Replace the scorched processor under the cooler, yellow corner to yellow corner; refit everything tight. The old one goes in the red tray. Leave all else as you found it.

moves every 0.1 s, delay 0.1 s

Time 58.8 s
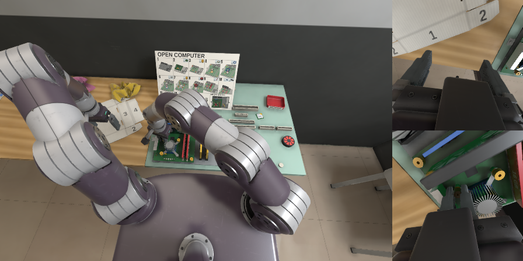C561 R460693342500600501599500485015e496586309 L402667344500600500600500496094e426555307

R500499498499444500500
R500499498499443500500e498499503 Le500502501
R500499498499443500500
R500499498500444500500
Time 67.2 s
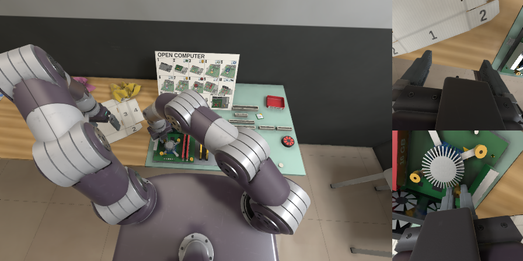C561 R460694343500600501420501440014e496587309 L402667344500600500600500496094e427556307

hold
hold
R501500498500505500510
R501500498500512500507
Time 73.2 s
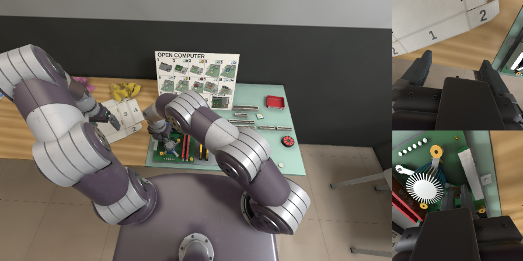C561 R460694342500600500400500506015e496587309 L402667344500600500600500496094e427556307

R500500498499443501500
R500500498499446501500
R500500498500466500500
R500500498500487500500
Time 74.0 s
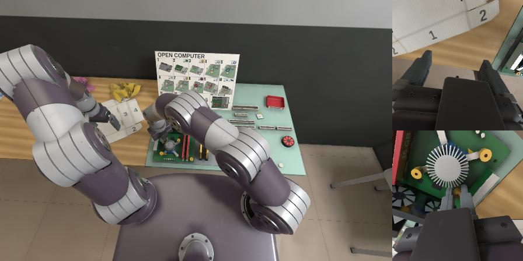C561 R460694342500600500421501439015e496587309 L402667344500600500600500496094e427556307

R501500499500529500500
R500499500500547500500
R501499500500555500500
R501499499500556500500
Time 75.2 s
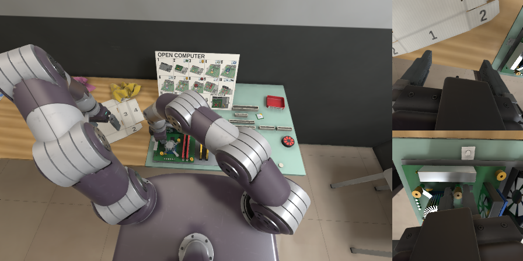C561 R460694342500600501507499600021e497587309 L402667344500600500600500496094e427556307

R501499499500556500500
R501499499500557500500
R501499499500557500500
R501499499500552500479
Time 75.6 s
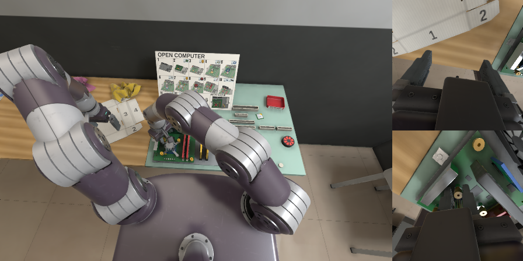C561 R460694342500600500572500570021e497587309 L402667344500600500600500496094e427556307

R501499499500528500500
R500499499500503500500
R500498499500488500500
R500497499500480500500
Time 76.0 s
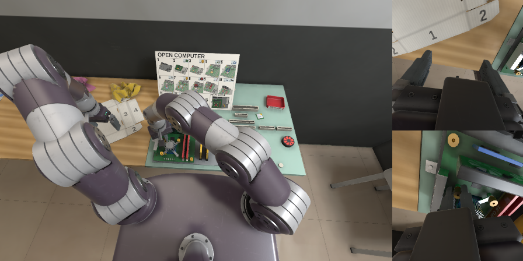C561 R460694342500600500588500547015e497587309 L402667344500600500600500496094e427556307

R500497499500465500500
R500497499500451500500
R500497499500445500500
R500497498500444500500
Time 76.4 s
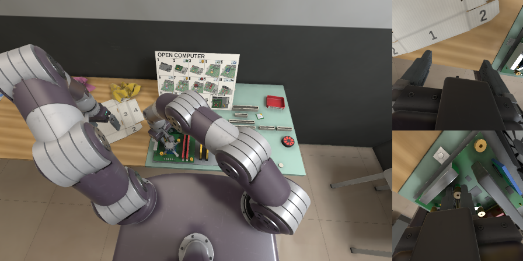C561 R460694342500600500551500586015e497587309 L402667344500600500600500496094e427556307

R500497498499443500500
R500497498499443500500
R500497498499443501500
R500497498499443501500
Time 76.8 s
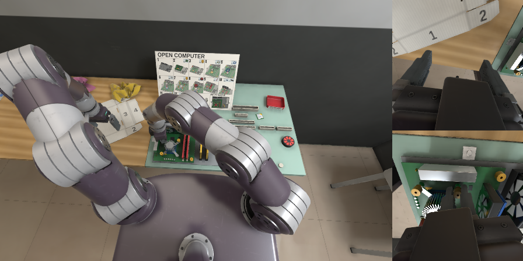C561 R460694342500600500461500592015e497587309 L402667344500600500600500496094e427556307

R500497498499443500500
R500497498500443500500
R500497498499443500500
R500497498499443500500
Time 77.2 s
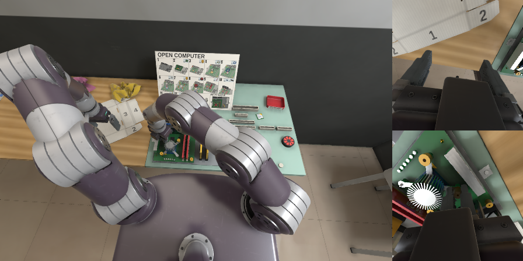C561 R460694342500600500406500533015e497587309 L402667344500600500600500496094e427556307

R500497498499443501500
R500497498499447501500
R501497498500466500500
R501499498500487500500
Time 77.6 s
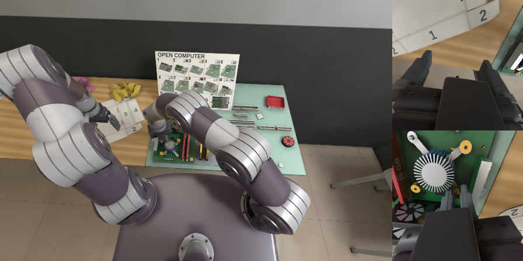C561 R460693342500600500406500467015e497587309 L402667344500600500600500496094e427556307

R501499499
hold
R501497499
R501487499
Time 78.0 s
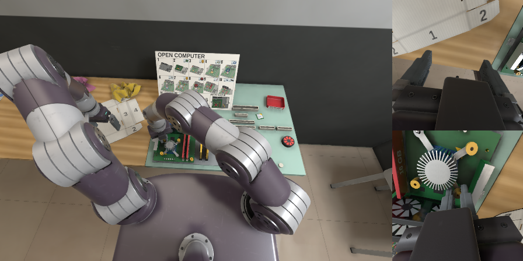C561 R460693342500600500407500462015e497587309 L402667344500600500600500496094e427556307

R502474498
R507462498500504500500
R516458497500510500500
R532468495500523500500
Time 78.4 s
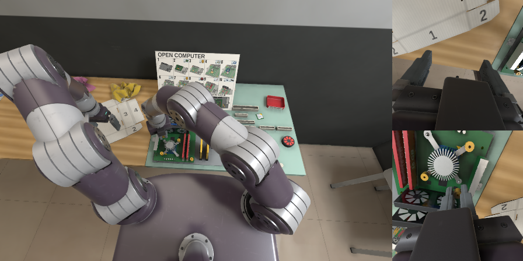C561 R462681342500600501406500466015e499579307 L402668344501600500600500496094e427556307

R547482493499536499500
R554489493499542499500
R555491493500544499500
R555492492500544499500
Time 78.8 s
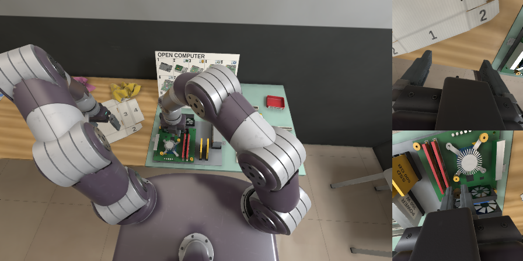C561 R481673340499600500401499517015e510565305 L402667344501600500600499496094e427556307

R555493491499544499500
R555495492499544499500
R556497492500544499500
R556499492500543499500
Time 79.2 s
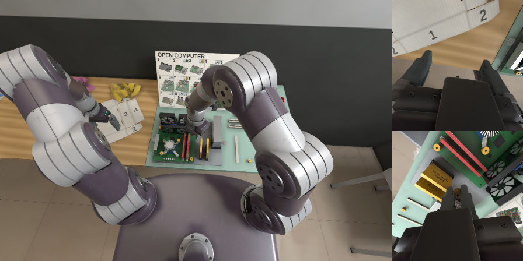C561 R504671338499600500431499573015e523557304 L402667344501600500600499496094e427556307

R556501492500544499500
R555504492499544498500
R554508492499544499500
R553513492500544499500
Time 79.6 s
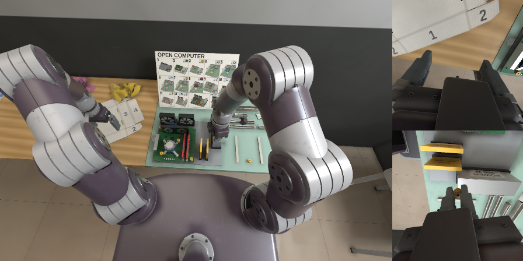C561 R529673335499600500496500600015e538553304 L402667344501600500600499496094e426556307

R553517493500544499500
R552520492500544499500
R551521492500544498500
R550522493500544498500
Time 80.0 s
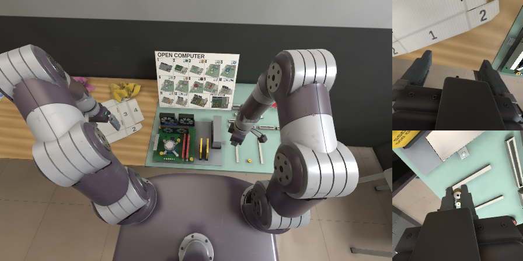C561 R551681332499600500557500582015e551558309 L402667344500600500600500496094e426556307

R548524493500542499500
R538531494500532499500
R526536496500521499500
R513531497500511499500
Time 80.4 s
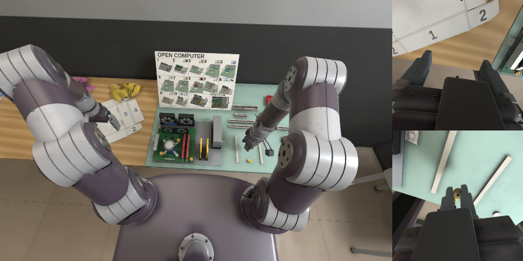C561 R566694330500600500588500547015e563569315 L401667344500600500600500496094e426556307

R505523498
R501516498
R500511499e501512501 Le500499500
R500506499e500506500
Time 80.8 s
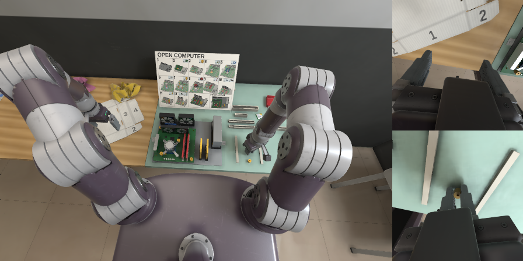C561 R568702330500600500590500544015e565576318 L402667344500600500600500496094e426556307

Re501503500
hold
hold
hold
hold
